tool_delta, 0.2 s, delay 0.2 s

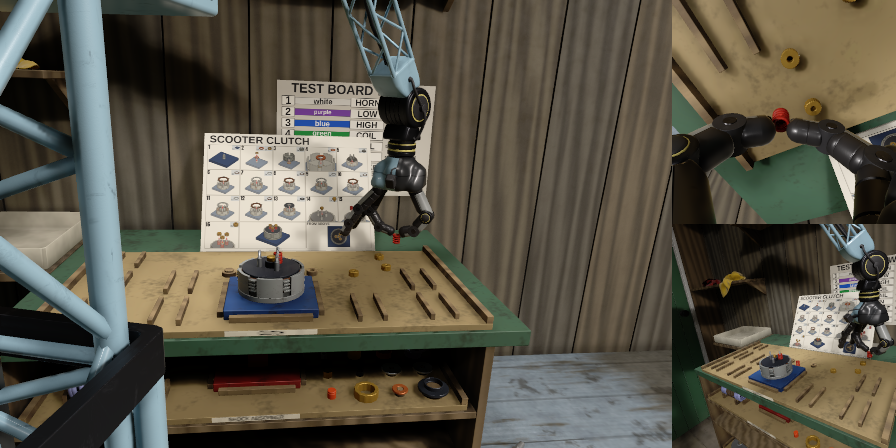R 146 324 1055, 1 100 1, -93 0 36, 9, tips 0 -19 158, 30 108 169, 0 12 160, -30 111 168. Camera 405, 1 28 96, 100 -4 0

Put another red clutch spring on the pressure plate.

R584536464500501472491t500503498i500492504m500495498r500495503
